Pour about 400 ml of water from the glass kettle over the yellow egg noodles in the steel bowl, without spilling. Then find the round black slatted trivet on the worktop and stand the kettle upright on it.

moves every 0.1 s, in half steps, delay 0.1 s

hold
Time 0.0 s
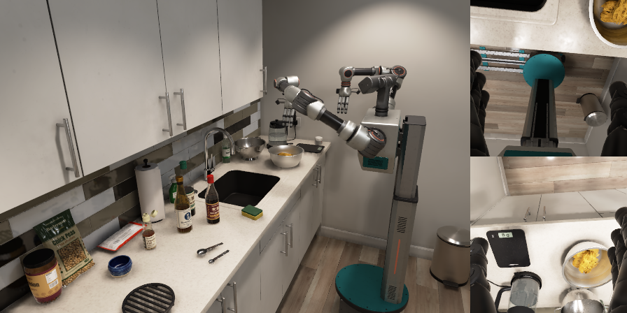C520 R677621805500600500456500410126t500425645i523574647m500574647r477574647e759571812 L580625749500600500544500590126t500576645i523426647m500426647r477426647e583581667

Rt500498499i500503499m500503499r500503499
Rt500490494i500510495m500510495r500510495
Rt500481487i500520489m500520489r500520489
Rt500476482i500524484m500524484r500524484
Rt500480484i500520486m500520486r500520486
hold
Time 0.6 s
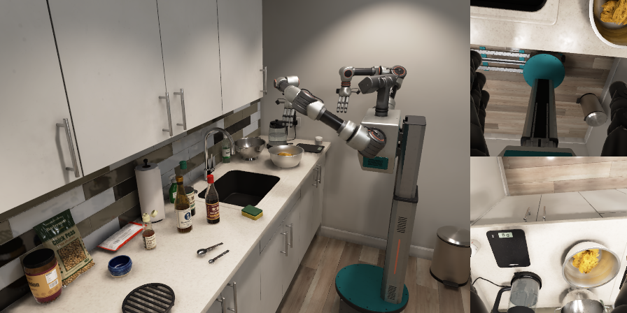C520 R677621805500600500456500410126t500404631i523597633m500597633r477597633e759571812 L580625749500600500544500590126t500576645i523426647m500426647r477426647e583581667

hold
hold
hold
hold
R496502502499496502500
R489504507498492506500e502506504
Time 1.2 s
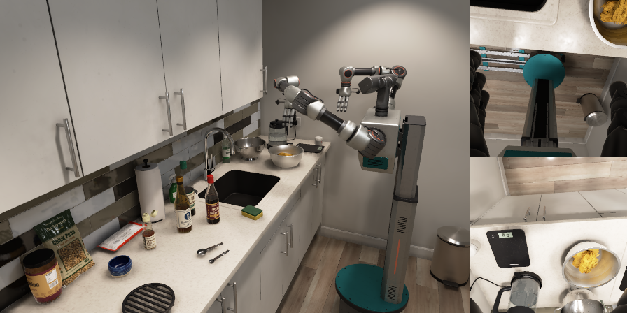C520 R676621806500600500457499410126t500398625i523602629m500602629r477602629e759571813 L580625748500600500544500590126t500576645i523426647m500426647r477426647e583581667

R483506515497488510500e506510505
R478508518498484516500e508516509
R473510524497478520500e510520513
R466512529497472523500e509524515
R460514534500470528500e510528516
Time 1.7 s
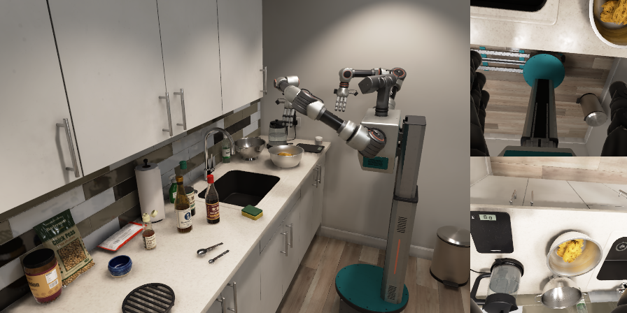C520 R669624811484599495476491403126t500398625i523602629m500602629r477602629e761576815 L580625749500600500544500590126t500576645i523426647m500426647r477426647e583581667

R455514541504468531500e512534520
R453516547507464533500e511538522
R450518553510462539500e511542522
R445518559518460542500e511544522
R445520566525460543500e508548525
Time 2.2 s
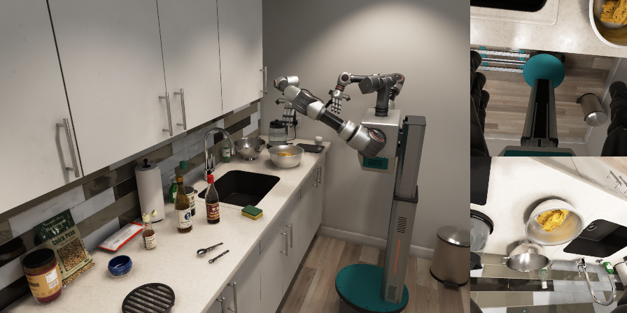C520 R656628823458590490510494401126t500398625i523602629m500602629r477602629e763584820 L580625749500600500544500590126t500576645i523426647m500426647r477426647e583581667

R445520569529462544500e506552525
R444524573536464544500e503554525
R446528577543466542500e501554524
R448530579550468540500e497554523
R449534580557472538500e494556523
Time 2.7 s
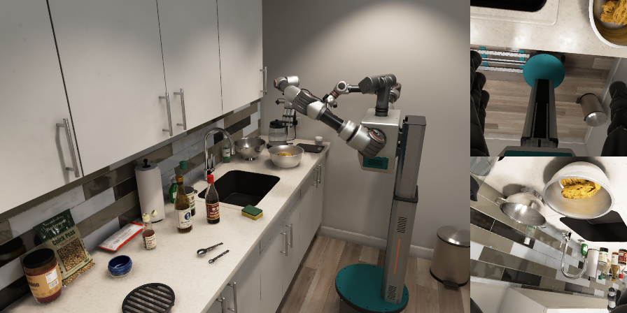C520 R639635846426567497541541419126t500398625i523603629m500603629r477602629e763602829 L580625749500600500544500590126t500576645i523426647m500426647r477426647e583582667

R452538579562476534500e491556524
R457542576567480528500e488552521
R460546573571484523500e484552520
R462548567572488519500e481556521
R465550559573492515500e478548518
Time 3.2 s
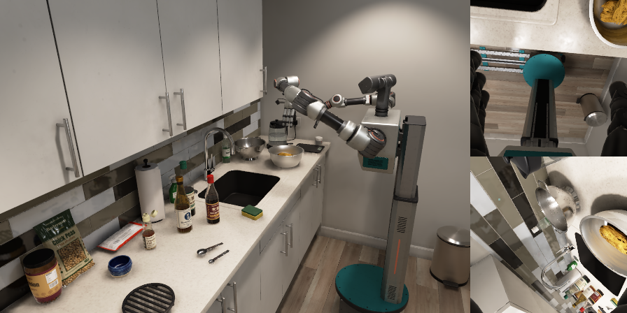C520 R626646867411542515537588471126t500398625i523603629m500603629r477603629e758618836 L580625749500600500544500590126t500576645i523426647m500426647r477426647e583581667

R469552552575494509500
R473554547574496503500
R475550541572500499500
R478548531571500498500
R482548526569502494500
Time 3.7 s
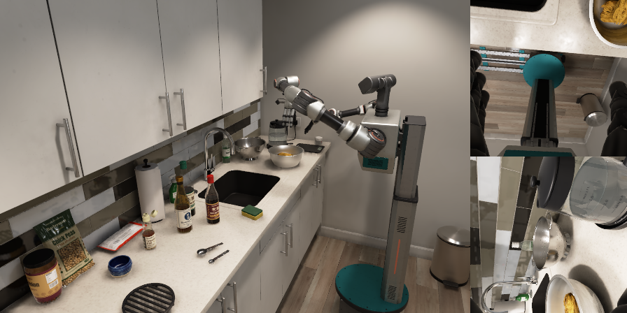C520 R617660879408522533534586537126t500398625i523603629m500603629r477603629e750631840 L580625749500600500544500590126t500576645i523426647m500426647r477426647e583582667

R483544522564506490500e471536510
R483540515559506491500e471530510
R485534509556506491500e473522509
R486530504552506490500e475526506
R488524503544506489500e475520506
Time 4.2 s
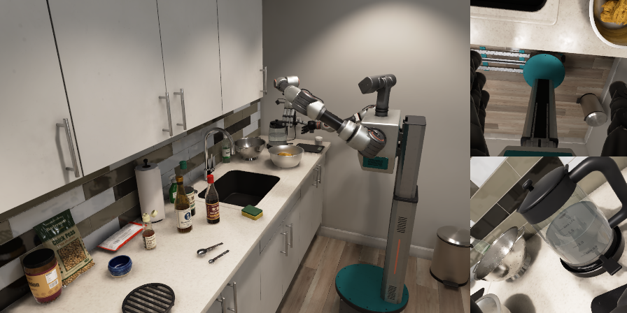C520 R614669883411509545542553573126t500398625i523603629m500603629r477603629e744638842 L580625749500600500544500590126t500576645i523426647m500426647r477426647e583581667

R490522500537504489500
R491516498532504492500
R494514498525504494500
R494508498519504495500
R497506498512502497500
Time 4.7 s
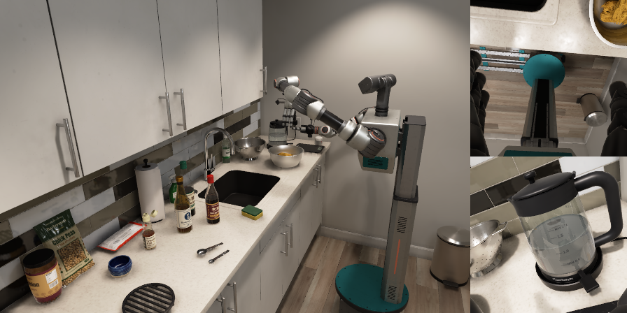C520 R611674883413501550549524584126t500398625i523603629m500603629r477603629e738642843 L580625749500600500544500590126t500576645i523426647m500426647r477426647e583581667

R498504499
hold
hold
R492502507t500502503i500497502m500497502r500497502
R483504512t500508507i500491505m500491505r500491505
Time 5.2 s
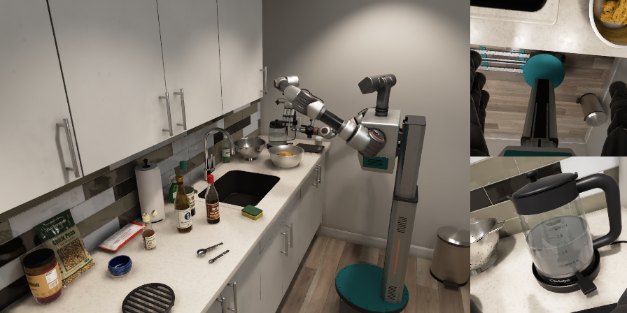C520 R610674883414500550549520585126t500398625i523602629m500602629r477602629e737644843 L580625749500600500544500590126t500576645i523426647m500426647r477426647e583581667

R473508514501500498500t500507506i500496503m500496503r500496503
R465510521t500508506i500497502m500497502r500497502
R457508525t500503502i500498501m500498501r500498501
R451508530t500505504i500496502m500496502r500496502
R445508533i500496502m500496502r500496502e445520502
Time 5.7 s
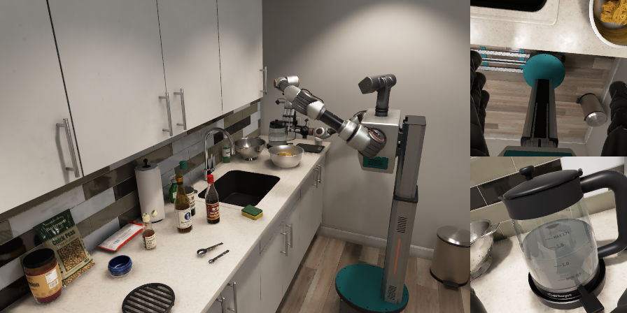C520 R599677889414500550549519585126t500406632i523594634m500594634r477594634e726649844 L580625749500600500544500590126t500576645i523426647m500426647r477426647e583581667

R443506534i500496502m500496502r500496502e440514501
R447502532t500501501i500500499m500500499r500500499
R451500530498500499500t500512507i500494503m500494503r500494503
R457498525t500501501i500498502m500498502r500498502
R467500519t500507504i500495503m500495503r500495503
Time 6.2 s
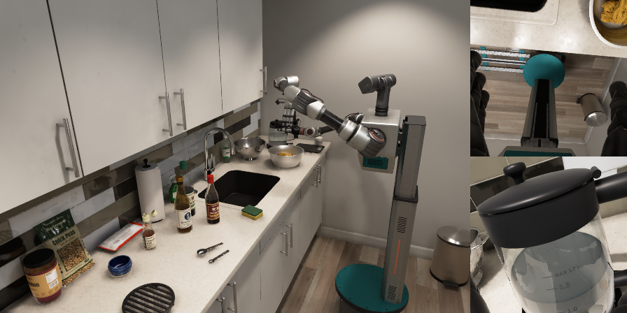C520 R585677898413500550549520585126t500413638i523589636m500589636r477589636e711653844 L580625749500600500544500590126t500576645i523426647m500426647r477426647e583581667

R475500516t500496497i500500501m500500501r500500501
R483500512t500496498i500501500m500501500r500501500
R492500507
hold
R500500500
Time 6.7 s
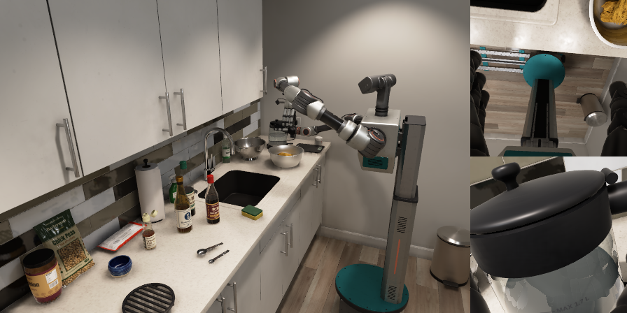C520 R581677900413500550549520585126t500409635i523590637m500590637r477590637e706653843 L580625749500600500544500590126t500576645i523426647m500426647r477426647e583581667

hold
Rt500506504i500495503m500495503r500495503
Rt500508506i500493505m500493505r500493505
Rt500508505
Rt500508505i500494504m500494504r500494504
Rt500509505i500493504m500493504r500493504
Rt500506504i500493504m500493504r500493504
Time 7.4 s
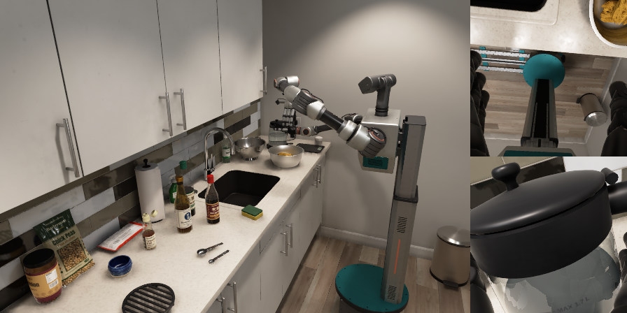C520 R581677900413500550549520585126t500418641i523582642m500582642r477582642e706653843 L580625749500600500544500590126t500576645i523426647m500426647r477426647e583581667

Rt500505502i500494503m500494503r500499500
Rt500499499i500494503m500494503r500499500
Ri500495502m500495502
Ri500495501m500495501
Ri500495500m500495500r500499500
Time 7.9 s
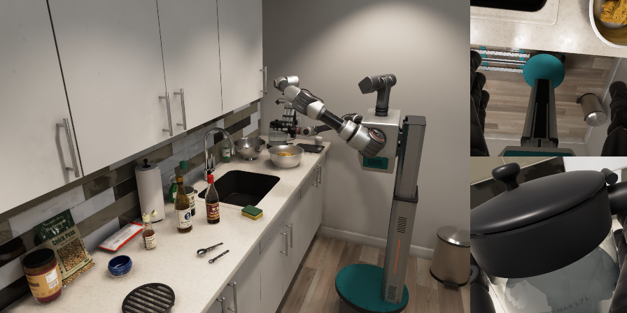C520 R581677900414500550549520585126t500420643i523574646m500574646r477582642e706653843 L580625749500600500544500590126t500576645i523426647m500426647r477426647e583581667

Ri500495500m500500501
Ri500495500m500501500
Ri500495500r500501500
Ri500496500r500502499
Ri500496500
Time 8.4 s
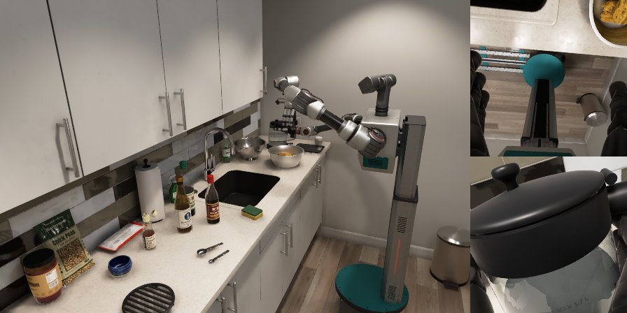C520 R581677900413500550549520585126t500419642i523564647m500574646r477583641e706653843 L580625749500600500544500590126t500576645i523426647m500426647r477426647e583581667

Ri500499500
Rt500515506i500494501m500492502r500493503
Rt500529509i500487502m500485504r500486505
Rt500539509i500481503m500480505r500481507
Ri500480503m500480505
Rt500537508i500478502m500477505r500481507
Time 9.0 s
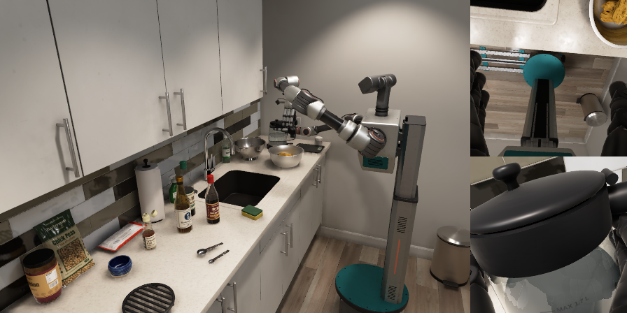C520 R581677900413500550549519585126t500425645i523563647m500571647r477579643e706653843 L580625749500600500544500590126t500576645i523426647m500426647r477426647e583581667

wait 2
R499496502 L500496500
R499484502e500484500 L500484500e500486500
R500466500e500466500 L500468500e500468500
R500444500e500456500 L501456498e502456501
R502426497t500538507i500480502m500479504e502452501 L505446494e503454502
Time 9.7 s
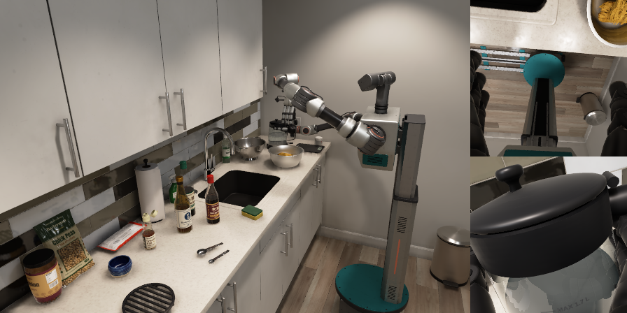C520 R580675901413502550549520585126t500426645i523563647m500571647r477579643e706650843 L579620750500600500544500590126t500576645i523426647m500426647r477426647e583578667

R505418494e503452502 L506446489e502456501
R505428494e502454501 L506454489e500458500
R504442495e502456501 L503458492e500460500
R502450497e500458500 L501460496e500462500
R502454497e500460500 L502464497e498462499
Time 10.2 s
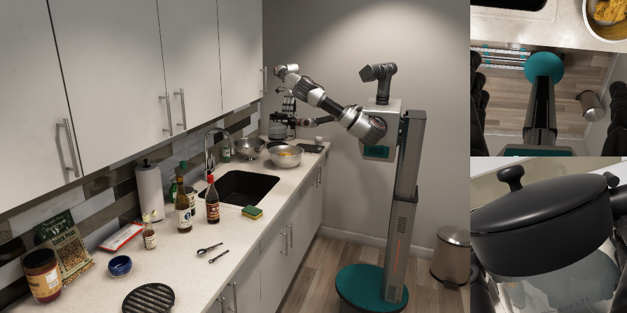C520 R581659901413501550549520585126t500426645i523564647m500571646r477580643e706635844 L579606749500600500544500590126t500576645i523426647m500426647r477426647e584563667

R504460495e496462499 L505472494e496466499
Le497482498
hold
hold
hold
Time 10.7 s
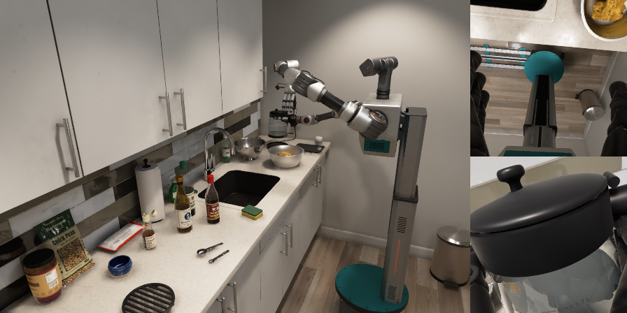C520 R581656900413501550549520585126t500426645i523564647m500571646r477580643e706631843 L580603749500600500544500590126t500576645i523426647m500426647r477426647e583559667

hold
R508482481507496501500
R511478463508490499500
R514476450510484497500
R516474441512480497500 L505496491
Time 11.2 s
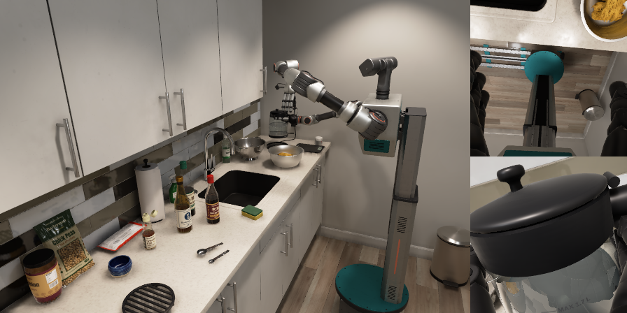C520 R582655895410500544544516589126t500426645i523564647m500572646r477580643e710629844 L579603750500600500544500590126t500576645i523426647m500426647r477426647e583559667

R518474432515476497500
R517476427515472497500
R516480428517470495500
R515480433517472495500
R515482436517472495500
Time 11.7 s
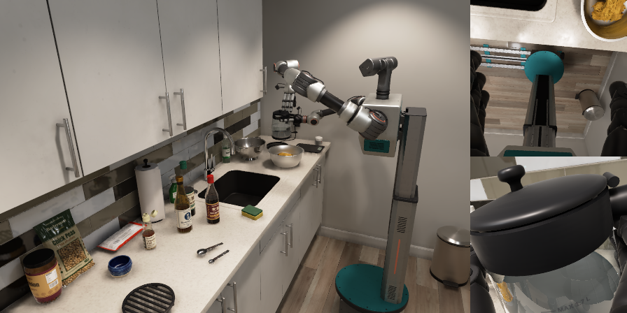C520 R586652877402500521521502598126t500426645i523564647m500571646r477580643e718620846 L579603749500600500544500590126t500576645i523426647m500426647r477426647e583559667

R511484438517470495500
R509484441518472494500
R506486444519472495500
R506486448518472497500
R505488453519474495500
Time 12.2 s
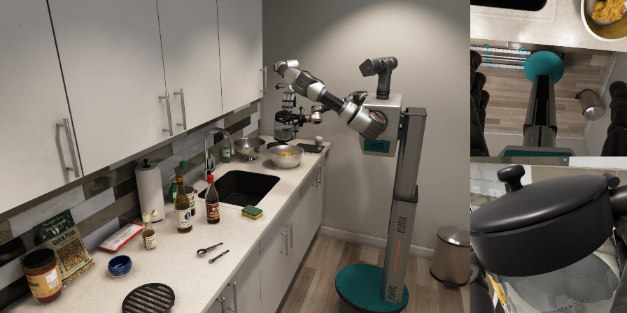C520 R588651861400503494494488599126t500426645i523564647m500571646r477580643e719612847 L579603749500600500544500590126t500576645i523426647m500426647r477426647e583559667

R503490454525482494500
R502494456531492496500
R501500457534498499500
R500506462536500500500
R501506463537500499500
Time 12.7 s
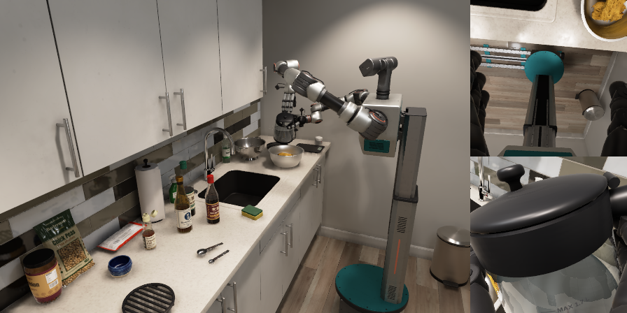C520 R588654850401509488485465592126t500426645i523564647m500571646r477579643e720611847 L579603749500600500544500590126t500576645i523426647m500426647r477426647e583559667

R503506461537498499500
R503504461537498499500
R501502463536500500500
R501500467533500501500
R502500471528500500500
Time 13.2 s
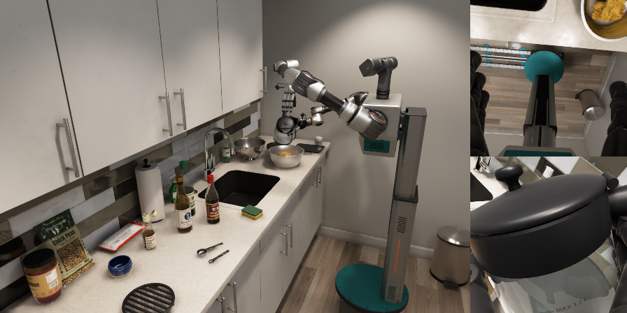C520 R587659842402515491484441579126t500424644i523562647m500569647r477577644e721616846 L579603749500600500544500590126t500576645i523426647m500426647r477426647e583559667

R503496480524500502500
R503494487519500502500
R503492490516500502500
R503492490517498501500
R505490491517498501500
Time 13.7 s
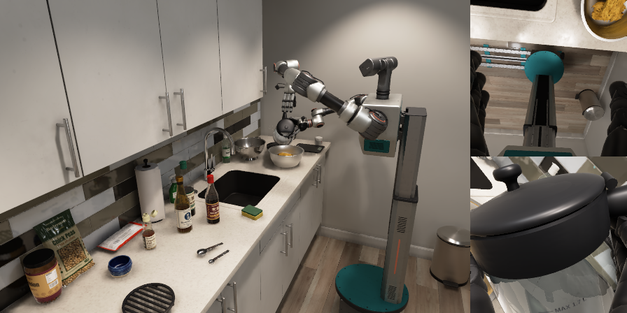C520 R587661839402516492483432571126t500423644i523561647m500568647r477576645e722619846 L579603749500600500544500590126t500576645i523426647m500426647r477426647e583559667

R503488492519500502500
R503490492517500501500
R503488492517500501500
R503486492519500502500
R503490492519500502500
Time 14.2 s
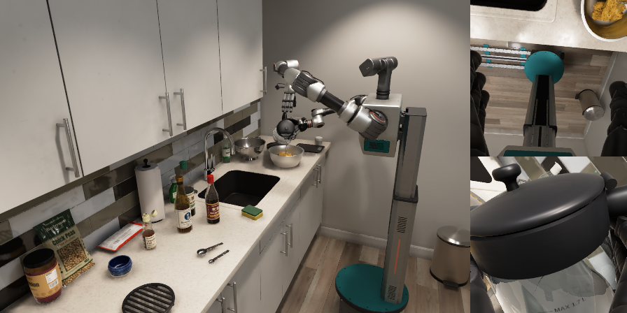C520 R587661837402517494483426565126t500423644i523561647m500568647r477576645e723621846 L579603749500600500544500590126t500576645i523426647m500426647r477426647e583559667

R502488494517500501500
R503488492517500501500
R503488492519500502500
R503492492517500501500
R503488492517500501500
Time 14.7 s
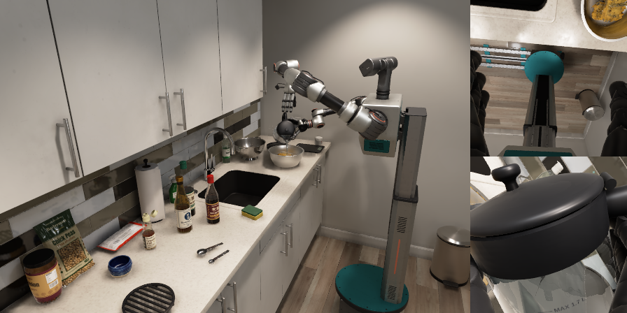C520 R587661836402517495483421559126t500423644i523561647m500568647r477576645e723623845 L579603749500600500544500590126t500576645i523426647m500426647r477426647e583559667

R503488492517500501500
R504490495516500500500
R504490495514500501500
hold
hold
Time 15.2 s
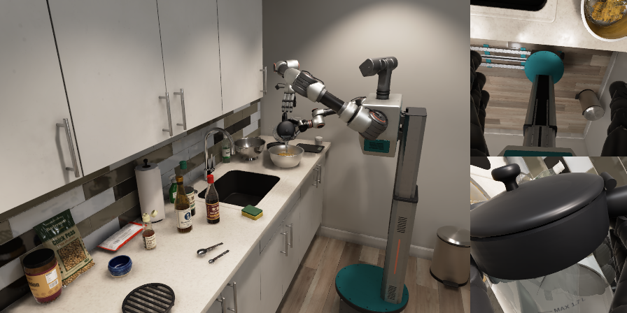C520 R587661836402518496483417553126t500422644i523561647m500568647r477575645e723624845 L579603749500600500544500590126t500576645i523426647m500426647r477426647e583559667

hold
hold
hold
hold
hold
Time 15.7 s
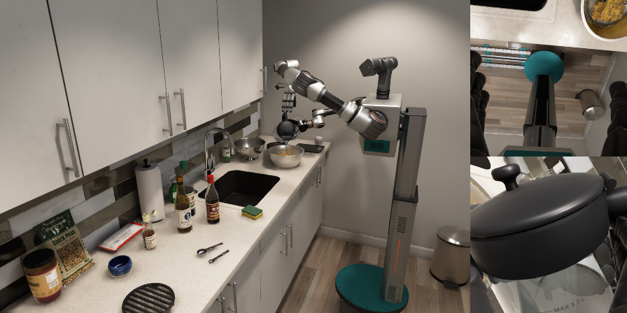C520 R587661836402518496483417553126t500423644i523561647m500568647r477575645e723624845 L579603749500600500544500590126t500576645i523426647m500426647r477426647e583559667

hold
hold
hold
hold
hold
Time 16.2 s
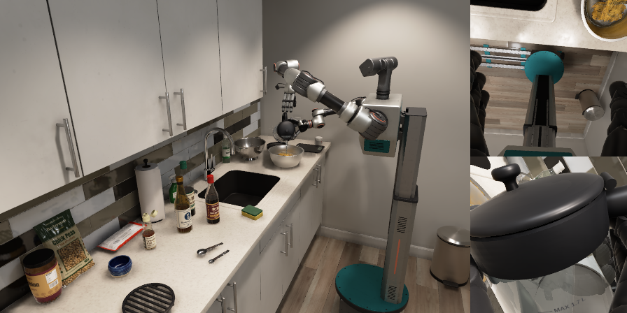C520 R587661836402518496483417553126t500423644i523561647m500568647r477575645e723624845 L579603749500600500544500590126t500576645i523426647m500426647r477426647e583559667

hold
hold
hold
hold
hold
